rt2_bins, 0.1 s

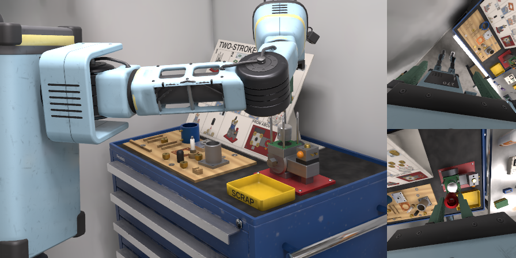R 361 -540 200, 0 1 -100, -55 -83 -1, 31. L 361 -10 478, 0 0 -100, 0 -100 0, 110. Base. Camera -996 -889 558, 88 37 -29, 37 -93 -6

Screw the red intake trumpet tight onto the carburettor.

0 120 114 126 127 128 134 210 128 128 128 128 128 128 0 128 128 128
